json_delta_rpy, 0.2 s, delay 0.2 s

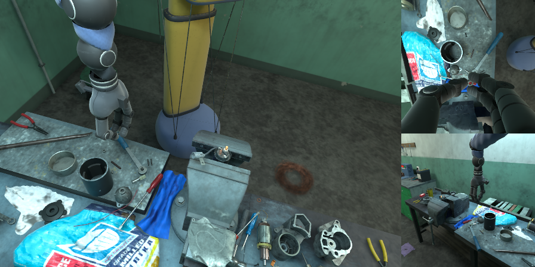R 637 -704 302, 1 1 -100, -60 80 0, 0, tips 0 -12 176, 15 9 178, -15 8 177. Camera 1108 -788 861, -49 42 -76, 51 85 13

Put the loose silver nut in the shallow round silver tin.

{"arm": {"position": {"x": -25.1, "y": -35.4, "z": -15.3}, "rotation": {"roll": 0.5, "pitch": 0.1, "yaw": 3.7}}}
